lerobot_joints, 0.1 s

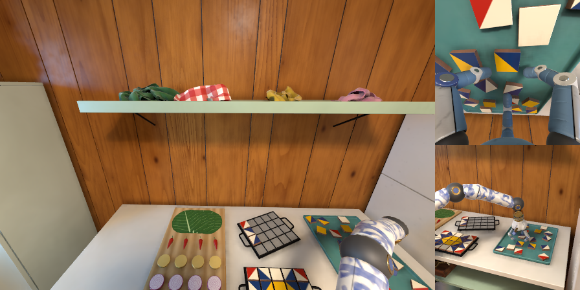R joints 35 66 -31 51 43 61 -125, 542 -476 45, 25 -4 -97, 51 86 9, 60, tips 0 -38 140, 33 19 140, -33 19 140. Torso joints 503. Base. Camera 33 154 768, 94 3 -35, 4 -100 0
{"j1.pos": 35.4, "j2.pos": 65.9, "j3.pos": -31.1, "j4.pos": 51.0, "j5.pos": 43.3, "j6.pos": 60.7, "j7.pos": -124.9, "grip.pos": 42, "thumb_x.pos": 0.0, "thumb_y.pos": -38.3, "thumb_z.pos": 139.9, "index_x.pos": 32.8, "index_y.pos": 19.5, "index_z.pos": 140.2, "middle_x.pos": -32.8, "middle_y.pos": 18.9, "middle_z.pos": 139.7, "t1.pos": 503.1, "forward.pos": 0.0, "left.pos": 0.0, "turn_left.pos": 0.0}

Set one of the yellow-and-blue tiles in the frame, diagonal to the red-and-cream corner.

{"j1.pos": 35.5, "j2.pos": 66.5, "j3.pos": -30.8, "j4.pos": 51.4, "j5.pos": 43.4, "j6.pos": 59.8, "j7.pos": -125.3, "grip.pos": 42, "thumb_x.pos": 0.0, "thumb_y.pos": -38.4, "thumb_z.pos": 139.8, "index_x.pos": 32.8, "index_y.pos": 19.4, "index_z.pos": 140.3, "middle_x.pos": -32.2, "middle_y.pos": 18.4, "middle_z.pos": 139.3, "t1.pos": 503.1, "forward.pos": 0.0, "left.pos": 0.0, "turn_left.pos": 0.0}
